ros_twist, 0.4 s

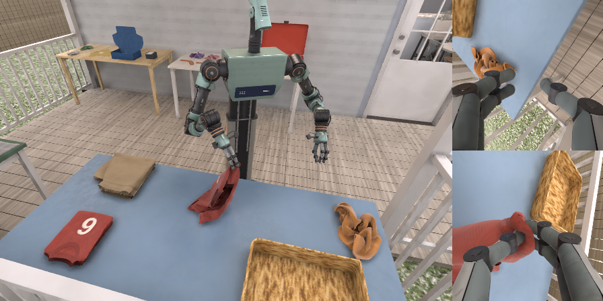R 523 -209 1070, 61 34 -71, 76 -2 64, 0, tips 0 -10 144, 12 2 146, -12 4 147. L 440 279 961, 58 -18 -80, -81 0 -59, 32, tips 0 25 145, 12 -24 147, -12 -24 147. Base. Camera 1324 -424 1761, -79 17 -59, 21 98 1

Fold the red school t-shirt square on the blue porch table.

right_twist: {linear: {x: -0.007, y: 0.011, z: 0.019}, angular: {x: 0.02, y: -0.05, z: 0.05}}
right_gripper: {position: 0.000}
right_thumb: {thumb_x: 0.000, thumb_y: 0.000, thumb_z: 0.000}
right_index: {index_x: 0.000, index_y: 0.000, index_z: 0.000}
right_middle: {middle_x: 0.000, middle_y: 0.000, middle_z: 0.000}
left_twist: {linear: {x: 0.000, y: 0.000, z: 0.000}, angular: {x: 0.00, y: 0.00, z: 0.00}}
left_gripper: {position: 0.032}
left_thumb: {thumb_x: 0.000, thumb_y: 0.000, thumb_z: 0.000}
left_index: {index_x: 0.000, index_y: 0.000, index_z: 0.000}
left_middle: {middle_x: 0.000, middle_y: 0.000, middle_z: 0.000}
cmd_vel: {linear: {x: 0.000, y: 0.000}, angular: {z: 0.000}}
